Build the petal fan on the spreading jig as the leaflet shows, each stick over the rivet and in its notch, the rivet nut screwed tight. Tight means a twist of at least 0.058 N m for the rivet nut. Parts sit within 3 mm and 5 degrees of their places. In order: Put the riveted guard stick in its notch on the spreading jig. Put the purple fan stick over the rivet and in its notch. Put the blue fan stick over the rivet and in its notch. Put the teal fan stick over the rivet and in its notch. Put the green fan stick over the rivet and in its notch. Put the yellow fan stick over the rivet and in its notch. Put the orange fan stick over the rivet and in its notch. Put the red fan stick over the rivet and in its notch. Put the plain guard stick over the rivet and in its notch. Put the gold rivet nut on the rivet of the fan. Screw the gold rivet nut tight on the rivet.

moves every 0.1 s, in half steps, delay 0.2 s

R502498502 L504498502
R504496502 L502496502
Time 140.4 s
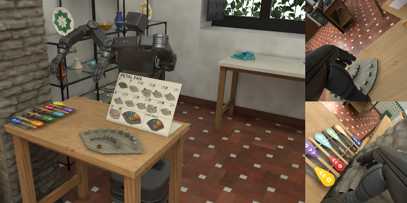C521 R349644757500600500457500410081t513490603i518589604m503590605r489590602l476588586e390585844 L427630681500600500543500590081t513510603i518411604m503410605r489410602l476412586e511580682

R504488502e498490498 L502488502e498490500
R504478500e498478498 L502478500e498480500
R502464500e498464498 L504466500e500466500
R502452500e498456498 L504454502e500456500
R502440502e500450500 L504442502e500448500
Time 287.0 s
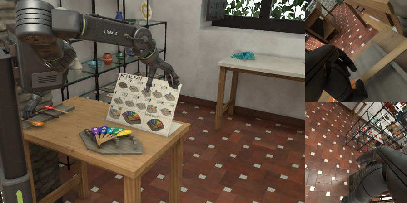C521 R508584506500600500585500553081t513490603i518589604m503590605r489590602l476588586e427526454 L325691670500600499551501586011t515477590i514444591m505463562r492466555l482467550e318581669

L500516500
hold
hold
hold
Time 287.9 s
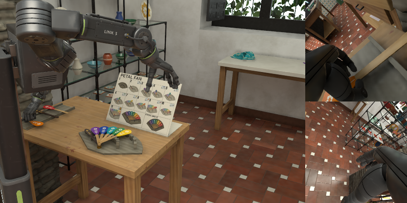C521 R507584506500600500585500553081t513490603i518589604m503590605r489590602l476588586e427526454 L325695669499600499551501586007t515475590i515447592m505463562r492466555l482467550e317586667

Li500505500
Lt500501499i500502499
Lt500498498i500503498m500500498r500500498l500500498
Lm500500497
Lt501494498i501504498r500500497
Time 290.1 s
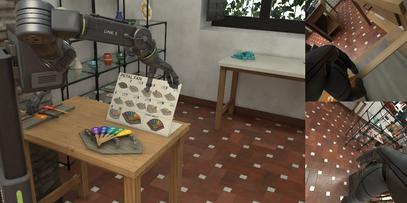C521 R507584506500600500585500553081t513490603i518589604m503590605r489590602l476588586e427526454 L333683669499600500545501589004t515473590i515451592m505462553r491465547l482465543e322572675

L639492483500462500500
L649498477500460500500e507590476
L658500470500458500500e529586488
L668500462500458500500e550580499
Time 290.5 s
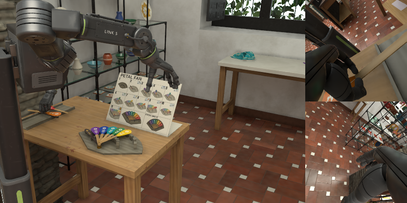C521 R508584506500600500585500553081t513490603i518589604m503590605r489590602l476588586e427526454 L352680667499600499527501596004t515473590i515451592m505462553r491465547l482465543e321579672

L674500455500458500500e562576502
L675498447500458500500e570578500
L675498439502460500500e576582491
L670498431502460500500
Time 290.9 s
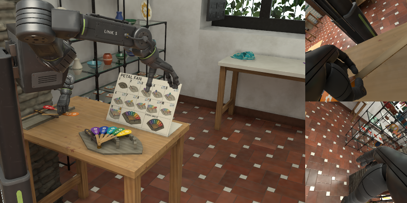C521 R508584506500600500585500553081t513490603i518589604m503590605r489590602l476588586e427526454 L378680662498600499505501600004t515473590i515451592m505462553r491465547l482465543e327593670

L668498426502462500500
L665500418500464498500
L663500412500466498500
L658500402500468498500
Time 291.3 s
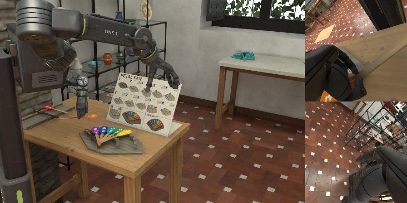C521 R508584506500600500585500553081t513490603i518589604m503590605r489590602l476588586e427525454 L405680651497600499483500599004t515473590i515451592m505462553r491465547l482465543e339606668

L656498396502470500500
L650498391502472500500
L643498389502474500500
L628500394500478498500
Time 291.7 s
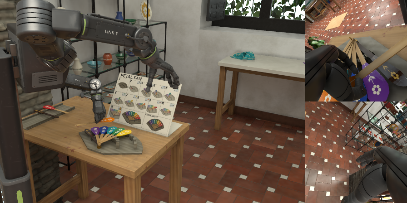C521 R508584506500600500585500553081t513490603i518589604m503590605r489590602l476588586e427525454 L431680637496600499466500594004t515473590i515451592m505462553r491465547l482465543e356618662

L608500403500482498500
L581500421500486498500
L558500440
L534500464500494498500
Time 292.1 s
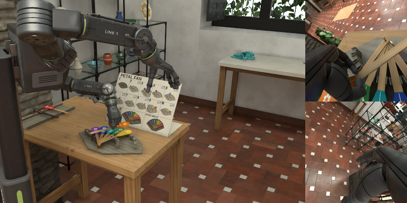C521 R508584506500600500585500553081t513490603i518589604m503590605r489590602l476588586e427525454 L453680620496600499454499589004t515473590i515451592m505462553r491465547l482465543e374625653

L515500481
hold
hold
hold
